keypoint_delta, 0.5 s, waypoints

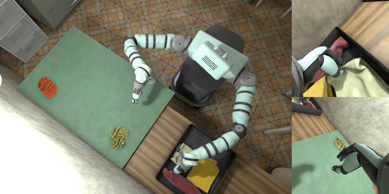R -61 1122 275, -3 100 -5, -45 -6 -89, 26, tips 12 20 105, 18 59 106, 4 58 105. L 175 1235 -120, 7 99 12, 54 -14 83, 1, tips 10 -24 104, 18 -37 104, 4 -38 105. Base. Camera 1245, -1 97 25, 100 1 0

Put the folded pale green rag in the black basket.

R500500500502500504498500496t500499500i500500500m500500500 L498501498497502496502500503t507466484i496520487m501511493 B500500500
